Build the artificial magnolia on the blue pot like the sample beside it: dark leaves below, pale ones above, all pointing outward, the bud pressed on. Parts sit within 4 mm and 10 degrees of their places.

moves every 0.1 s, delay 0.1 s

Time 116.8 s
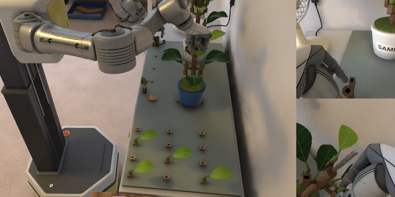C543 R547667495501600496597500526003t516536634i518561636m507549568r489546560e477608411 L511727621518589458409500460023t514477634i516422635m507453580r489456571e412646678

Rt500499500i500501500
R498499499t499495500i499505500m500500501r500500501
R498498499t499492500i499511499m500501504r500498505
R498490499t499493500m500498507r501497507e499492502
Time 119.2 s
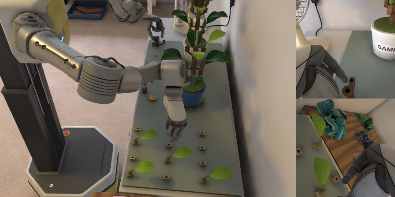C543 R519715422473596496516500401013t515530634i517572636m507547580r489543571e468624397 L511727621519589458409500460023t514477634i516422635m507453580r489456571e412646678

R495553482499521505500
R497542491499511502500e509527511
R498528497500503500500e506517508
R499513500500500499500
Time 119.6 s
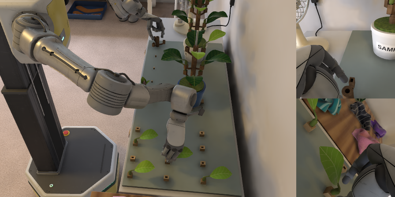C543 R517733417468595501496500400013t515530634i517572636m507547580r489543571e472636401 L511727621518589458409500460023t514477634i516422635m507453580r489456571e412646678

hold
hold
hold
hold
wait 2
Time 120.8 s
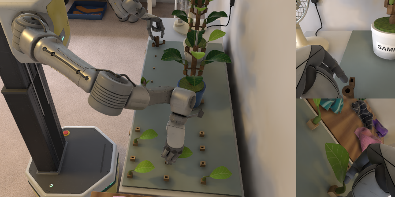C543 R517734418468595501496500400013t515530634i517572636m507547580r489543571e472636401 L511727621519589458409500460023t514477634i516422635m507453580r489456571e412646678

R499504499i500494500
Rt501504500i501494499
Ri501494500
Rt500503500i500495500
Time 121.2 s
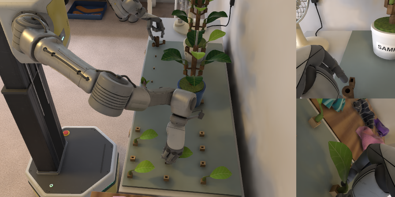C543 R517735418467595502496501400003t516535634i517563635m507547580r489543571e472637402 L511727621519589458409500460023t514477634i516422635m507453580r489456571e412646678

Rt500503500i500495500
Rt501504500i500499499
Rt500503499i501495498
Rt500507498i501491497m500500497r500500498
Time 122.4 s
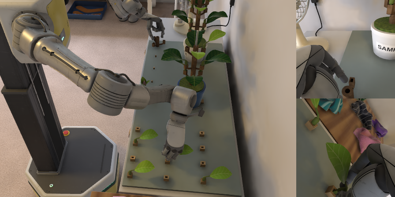C543 R517729418468595502497501400000t516537634i518560636m507547572r489544564e471633400 L511727621518589458409500460023t514477634i516422635m507453580r489456571e412646678

R502444512500483503500t500508497m500500497r500501497e498465498
R503439522500470505500
R505437532499462505500t501508497m500501498r500501499
R505439537499460504500
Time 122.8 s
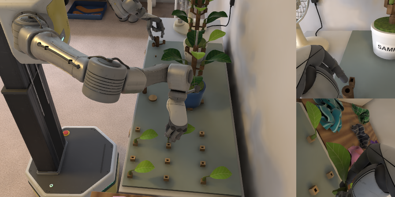C543 R519704426465593489533501406000t516537634i518560635m507548569r489545561e469619399 L511727621519589458409500460023t514477634i516422635m507453580r489456571e412646678

R504443542499459502500t501508498m500501498r500502499
R504446545500459501500e499468507
R503449548501460500500
R503450550502461500500
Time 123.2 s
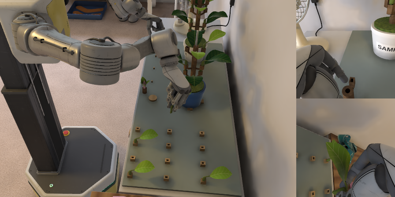C543 R521682443476592470580501439000t516537634i518559635m507549567r489547560e468606401 L511727621519589458409500460023t514477634i516422635m507453580r489456571e412646678

R503454552503462500500
R504457555504463499500
R505461557505463500500e501483508
R507464558506462500500e501485508
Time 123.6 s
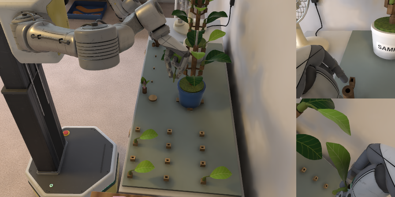C543 R524664466494594465599502489000t516537634i518559635m507549567r489547560e468598404 L511727621519589458409500460023t514477634i516422635m507453580r489456571e412646678

R509469560506460501500e503489508
R512475561506457501500e507496511
R517485562505455502500e513503514
R521495561504454502500e518509518
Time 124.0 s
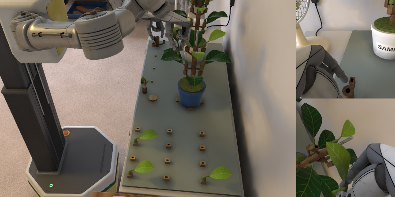C543 R530654491511595472588503547000t516537634i518559635m507549567r489547560e471594409 L511727621519589458409500460023t514477634i516422635m507453580r489456571e412646678

R522506553504459502500e520514519
R521515542503466501500e520517518
R514520525503478500500
R506521511502489500500
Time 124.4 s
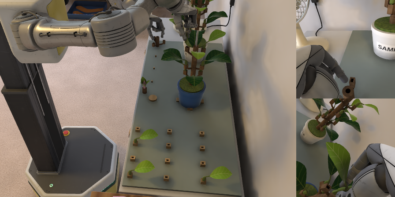C543 R538658510520596482556504583000t516537634i518559635m507549567r489547560e478599416 L511727621518589458409500460023t514477634i516422635m507453580r489456571e412646678

R501514502
hold
hold
R499500499
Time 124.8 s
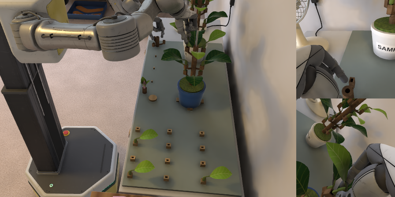C543 R539662511520597483554503584000t516537634i518559635m507549567r489547560e479602417 L511727621519589458409500460023t514477634i516422635m507453580r489456571e412646678

R500500499501500500500
R500501498502500499500
R500502497503500499500
R500504498
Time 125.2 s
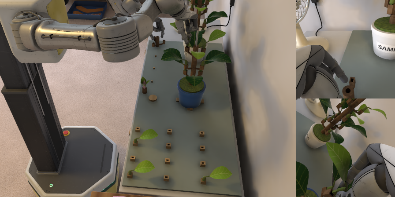C543 R539663511521597485554501584000t516537634i518559635m507549567r489547560e479603416 L511727621518589458409500460023t514477634i516422635m507453580r489456571e412646678

R499505499
R499505499
R499504499
R499504499
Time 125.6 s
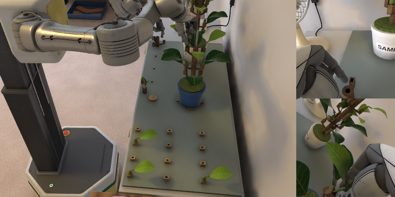C543 R539665510521597486554500584000t516537634i518559635m507549567r489547560e479605415 L511727621519589458409500460023t514477634i516422635m507453580r489456571e412646678

R498504499
R498505499
R498504499
R499502499
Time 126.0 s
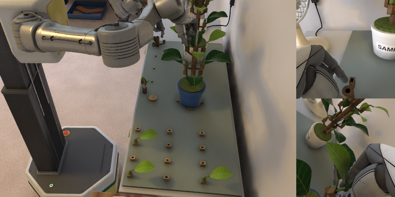C543 R539667510521597486554500584000t516537634i518559635m507549567r489547560e480606415 L511727621519589458409500460023t514477634i516422635m507453580r489456571e412646678

hold
hold
hold
hold
hold
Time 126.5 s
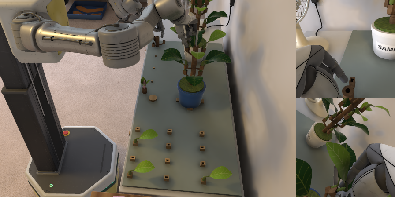C543 R539667510521597486554500584000t516537634i518559635m507549567r489547560e480607415 L511727621519589458409500460023t514477634i516422635m507453580r489456571e412646678

R498499498
hold
hold
hold
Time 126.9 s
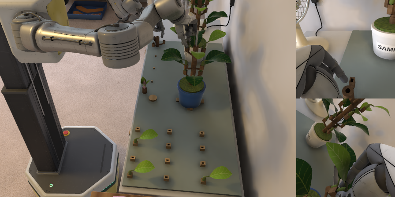C543 R539667510521597486554500584000t516537634i518559635m507549567r489547560e480607415 L511727621519589458409500460023t514477634i516422635m507453580r489456571e412646678

hold
R499500499t501504499i500496499 L499502500500499500500t501497500i500503500
Rt500499500i500499500 L499505500t501496500i500505500
Ri500501500 Li500505500
Rt500499500 Lt501497500i500505500
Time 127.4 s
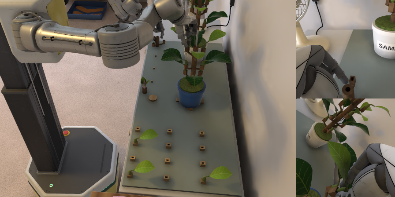C543 R539667510521597486554500584002t516536634i518560636m507549567r489547560e480607415 L511729621519589458409500459018t515474634i517426636m507453580r489456571e412648678

Ri500501500 Lt501497500i500505500
Rt500499500i500501500 L499499499i500505500
R498500498t499495500i499505500m500500501r500500501 Lt501497500i500505500
R498498498t499492500i499510499m500500502r500498505 Lt500497500i500505500
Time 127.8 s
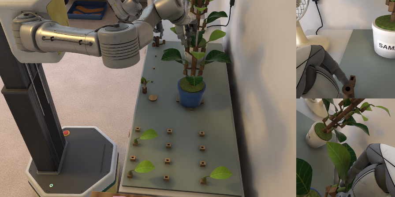C543 R539668510521597486554500584005t516534634i518563636m507549567r489547560e480607415 L511729621519589458409500459012t515470634i517431636m507453580r489456571e412648678

R498489498m500499507r500499505 Lt500497501i500506500
R497479497t499497500i499506500m500497507r500499506 Lt500497501i500506500
R492472490501497501500t500501500m499499507r500499506 Lt500499500i500502499
R485470480502494502500m499501504e480479482 Lt500495498i501506498m500500499r500500499
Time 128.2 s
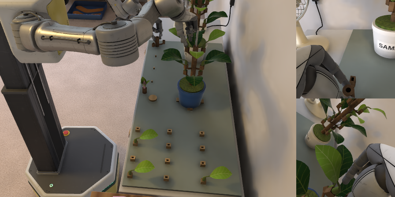C543 R538661509521597487552500585014t515528634i516572635m507546575r489545568e477603413 L511729621519589458409500459009t515469635i517435636m507453580r489456571e412648678

R475478463503489503500m500501504r500499503 Lt501490497i502509497m500500496r500500497
R467490448503484505500r500499502 Lt501488496i502511496
R463506440502482505500m500500502 Lt501489497m500500497r500500497
R464517439502482504500m500500502 L499497499t501488497i501512496m500500497r500500497
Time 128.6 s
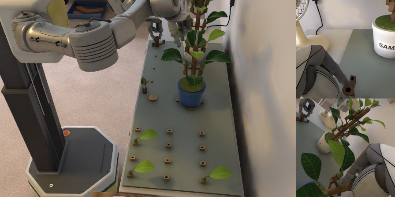C543 R528655494518598493538499593014t515530634i516572636m507547579r489544571e466598401 L511729621519589458409500459007t516468634i517436635m507453576r489456569e412648678

R466527441501483504500 L499491500t501488497m500500497r500500497
R467532443501484504500 L500481499t501488497i502511497m500500497r500500497
R468536445500484503500e462511475 L501464497500502500500t501488497m500500497r500499497
R469539445500484503500 L502450494500505500500
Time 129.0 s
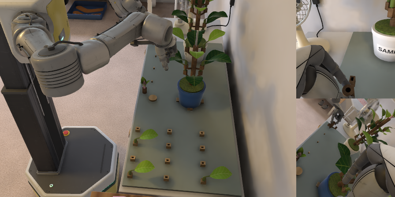C543 R513669468515599500512498599014t515530634i516572636m507547580r489543571e443604382 L511721621519589458409500460007t516468634i517436636m507453573r489456564e412641678

R470540445500485503500 L505440487499511500500t501488497m500500497r500499497
R470541446500486503500 L508437481499516500500
R472542446499487503500 L509436477499518500500t501488497m500500497r500499498
R472543447499487503500 L509436476498519500500
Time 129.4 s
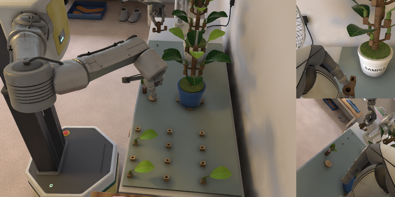C543 R501685446513599503492498600014t515530634i516572636m507547580r489543571e430609376 L514696614510588454402500478007t516468634i517436636m507452569r489455561e415621678

R473543447499489503500 L509437475498518500500
R473544447499490504500e489509495 L508437474499517499500
R474545447499491504500e495508497 L507439471499516500500
R476545448499493504500 L506440468499515500500
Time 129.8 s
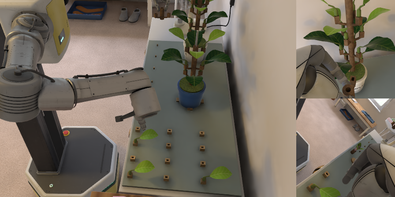C543 R491701427508600504479497598014t515530634i516572636m507547580r489543571e424611374 L517674605501588452400500500007t516468634i517436636m507452568r489454561e417612676

R478545449498495504500 L505441464499514500500
R480546451498497504500 L503444461499511501500
R484545462 L499449456500506501500
R489543475498500502500 L497456450e537501489
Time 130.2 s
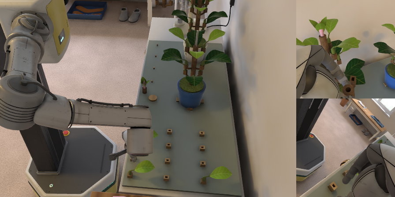C543 R482722406503600504473497596014t515530634i516572636m507547580r489543571e424619372 L519648587491587452402499518007t516468634i517436636m507452568r489454561e429609673

R494536488 L500466444501498499500e546502484
R498527496 L505474439501496499500
R499515500 L512481437500496500500
L517484437500497500500
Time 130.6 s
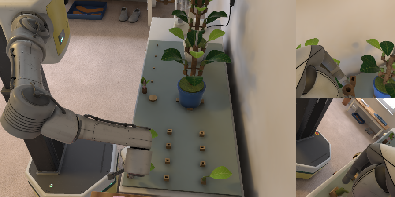C543 R481734402502600503473498596014t515530634i516572636m507547580r489543571e428625373 L521636562493588453401500514007t516468634i517436636m507452568r489454561e450611664

R499499501500500500500 L520487438500497500500
L522488439500498499500
L524490439500499499500e552498446
L526491440500499499500
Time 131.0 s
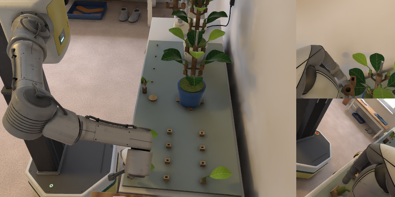C543 R481734402502600503473498596014t515530634i516572636m507547580r489543571e428625373 L531632536494588454401499511007t516468634i517436636m507452568r489454561e475611644

L528491441
L529493443500499499500
R499499501 L527495449
L522498458
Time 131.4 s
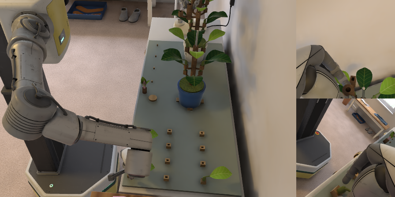C543 R481734402502600503473498596014t515530634i516572636m507547580r489543571e427625373 L541629515494589455401499510007t516468634i517436636m507452568r489454561e487610625

L515507473
L508514487e507509485
L503512498e503507495
hold
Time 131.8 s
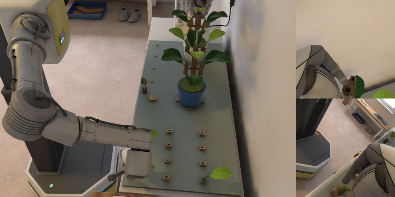C543 R481734402502600503473498596014t515530634i516572636m507547580r489543571e427625373 L547633504495589454401499510007t516468634i517436636m507452568r489454561e493611612

L499500503
hold
hold
hold
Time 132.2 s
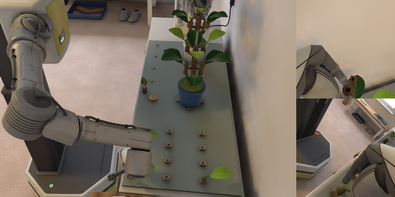C543 R481734402502600503473498596014t515530634i516572636m507547580r489543571e427625373 L547633504495589454401500510007t516468634i517436636m507452568r489454561e493612612

R499499502 L499499503
R500498503 L499499504
hold
L498499502
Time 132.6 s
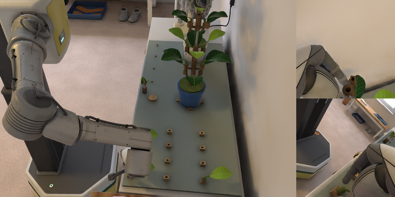C543 R481734403502600503473498596014t515530634i516572636m507547580r489543571e428625373 L547633505495589454400500510007t516468634i517436636m507452568r489454561e493612612

hold
hold
L499501501501500500500
L500503502
L500506501
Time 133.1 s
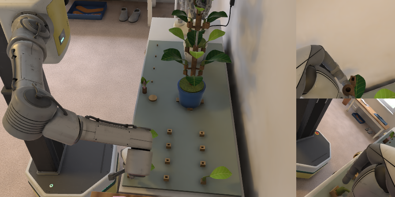C543 R481734403502600503473498596014t515530634i516572636m507547580r489543571e428625373 L547634505495589455400500510007t516468634i517436636m507452568r489454561e493612612

L499510501
L498522501
L498534502
L499538502
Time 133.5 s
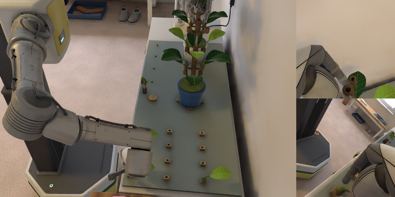C543 R481734403502600503473498596014t515530634i516572636m507547580r489543571e428625373 L547641505495589455401500510007t516468634i517436636m507452568r489454561e493615613

L499534502e501519502
L498520501e501511499
L498506501
R498499501
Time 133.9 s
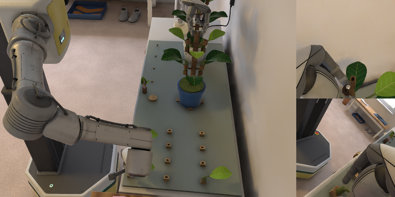C543 R481734403502600503473498596014t515530634i516572636m507547580r489543571e428625373 L547652505495589455400500510007t516468634i517436636m507452568r489454561e493623614

hold
Rt500501500i500498500 Lt502491498i501509497m500499500r500499499
R499501501499500500500t500504500i500495500 Lt501497499i500503499r500499500
R499503502i500494500 L499500501t500501500i500499500m500501500r500501500
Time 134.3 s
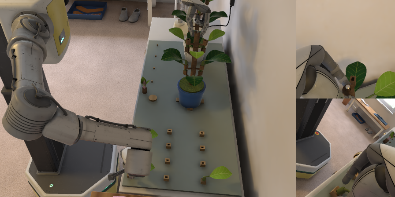C543 R481734403502600503473498596013t515530634i516571636m507547580r489543571e428625373 L547652505495589455400500510008t516468634i517436636m507452568r489454560e493623614

R498502502499500499500t500503501i500494500 Lm500501500r500501501
Rt501503500i501494500 Lt500501500i500499500
Rt501504500i501494500
R499499501t501505500i501494500 Lt500503500i500497500
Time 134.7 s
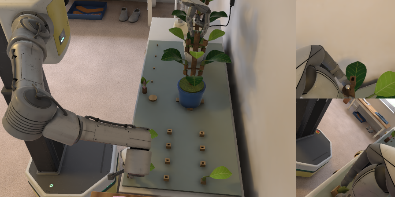C543 R481735403502600502473499596004t516535634i517564636m507547580r489543571e427625373 L547652505495589455400500510010t515470634i517434636m507453568r489454561e493623614

Ri501494500 L498499502t499506500i499492500m500500502r500501503
Rt500502499i500496498m500500499 L498498502t498509500i499489500m500500504r500501506
Rt500506498i501492497m500500497r500500498 L498490506t498510500i499488500m500500509r500501506
Rt501509497i502490496m500500496r500500497 L498481512t499510500i500489500m500501508r500501506
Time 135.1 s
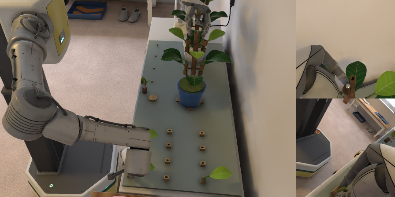C543 R481735403502600502473499596001t516536634i517561636m507547579r489543571e428625373 L547651505495589455400500510024t514478634i516423636m507453573r489456567e493623615

Rt501509497i502491497r500500497 L494479522498503500500t499506500m499500506r500501504
Rt501509497i502490496m500500497r500500497 L488485532496506500500t500502500m499500503
Rt500509498m500500497r500500497 L478499544493510501500t500499500r500500501
R499497502t501509498i501490497m500500497r500500497 L469514551490514502500m500500501r500500501e466517560
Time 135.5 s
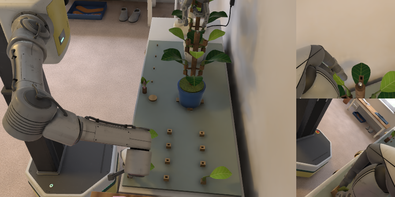C543 R481735403502600502473499596000t516537634i518560635m507547575r489544567e428625373 L542646517492587451402500518033t513484634i517416636m506453579r489457571e487622628

R499489501t501509498m500500497r500500497 L464531549490514503500
R499478501 L463543541491512503500
R501461502500501500500t501509497m500500497r500501497 L465553531493509503500
R504447506500502500500 L467558524494507503500
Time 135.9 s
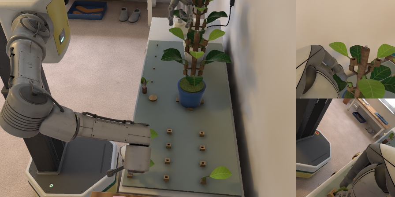C543 R481727403503600502473499596000t516537634i518560636m507547572r489544563e424621372 L528662533480579443406501534032t513483634i517415636m506453580r489457571e471633650

R510441518500505499500t501509497m500500497r500501498e489473501 L468562518494506503500
R518443530500507499500 L468563515493504503500
R525446539500507499500t501509498m500501498r500501499 L468564512493501504500
R527450543501507500500 L469565510492499504500
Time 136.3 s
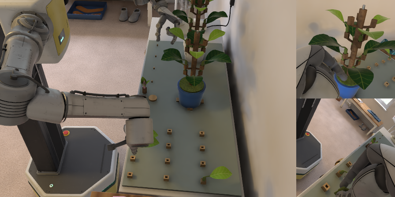C543 R488703414504600501481500598000t516538634i518560636m507548569r489545561e421611373 L515687540474573437408500538032t513483634i517415636m506453580r489457571e458650658

R529453545501507500500 L470565505490497504500
R530455546501506499500t501509497r499501499 L470565502489496504500
R531456547500505499500 L472563497490495504500
R531457547500505499500e532493512 L475557492491494503500
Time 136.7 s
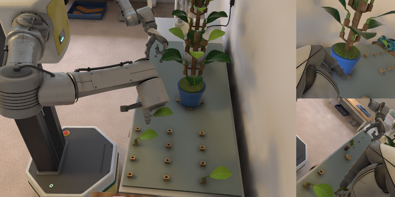C543 R501685432505600501490500599000t516538634i518560636m507548568r489546560e428609375 L503713540474562426406500534032t513483634i517415636m506453580r489457571e442675659

R531459547501505500500e535491515 L482543488
R532459548501505500500 L490528486498498501500
R533460549500505499500 L496513490
R534461549500506499500
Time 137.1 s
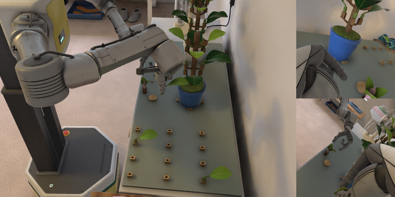C543 R513670449504600500496500600000t516538634i518560636m507548568r488546560e439606380 L498726535475557422405500530032t513483634i517415636m506453580r489457571e435688654

R533463549501506499500
R534464549500506499500e540489530 L499499501
R536466549500507499500e541487535
R539468550500508498500e540487539
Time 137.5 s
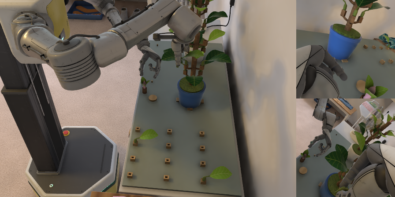C543 R530653472504600499506500600000t516538634i518560636m507548568r488546560e460601394 L498727535475558422405500530032t513483634i517415636m506453580r489457571e434690653

R541472550500508498500e540490543
R542476549500509498500e538491546
R540484544500509498500e533493545
R536492537500508498500e528497541
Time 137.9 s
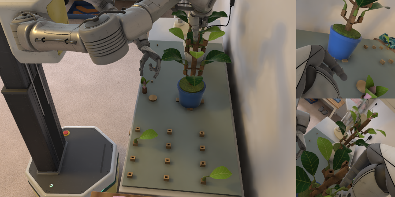C543 R547643492505600499518501598000t516538634i518560636m507548568r488546560e475596413 L498727535475558422405500530032t513483634i517415636m506453580r489457571e434690653

R525505524500506498500e519503528
R513514512
R504513502
hold
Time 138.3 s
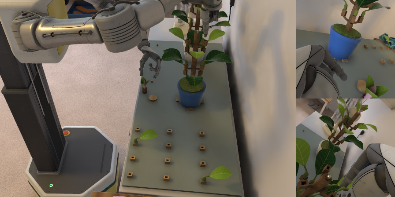C543 R554647500506600498523501597000t516538634i518560636m507548568r488546560e480597420 L498727535475557422405500530032t513483634i517415636m506453580r489457571e434690653

R499501498
R499500499500501499500
hold
hold
